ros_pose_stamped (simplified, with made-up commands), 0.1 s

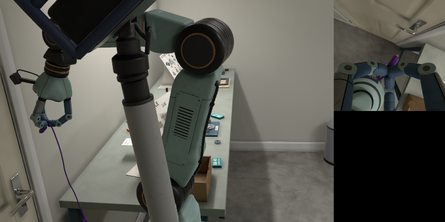R 301 -26 1312, 37 4 -93, -10 -99 -9, 1, tips 0 -11 132, 5 2 130, -8 5 132. Base. Camera -198 721 1629, 21 -92 -34, -98 -19 -9
pose: {position: {x: 0.3014, y: -0.0260, z: 1.3119}, orientation: {x: -0.980, y: 0.057, z: -0.189, w: 0.034}}
gripper: {position: 0.0008}
thumb: {thumb_x: 0.0000, thumb_y: -0.0107, thumb_z: 0.1318}
index: {index_x: 0.0051, index_y: 0.0019, index_z: 0.1299}
middle: {middle_x: -0.0078, middle_y: 0.0047, middle_z: 0.1316}
base: {forward: 0.0000, left: 0.0000, turn_left: 0.000}

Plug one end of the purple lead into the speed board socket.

pose: {position: {x: 0.2955, y: 0.0295, z: 1.3148}, orientation: {x: -0.981, y: 0.059, z: -0.176, w: 0.063}}
gripper: {position: 0.0004}
thumb: {thumb_x: 0.0000, thumb_y: -0.0053, thumb_z: 0.1278}
index: {index_x: -0.0004, index_y: -0.0007, index_z: 0.1259}
middle: {middle_x: -0.0002, middle_y: -0.0003, middle_z: 0.1257}
base: {forward: -0.0001, left: 0.0000, turn_left: 0.000}
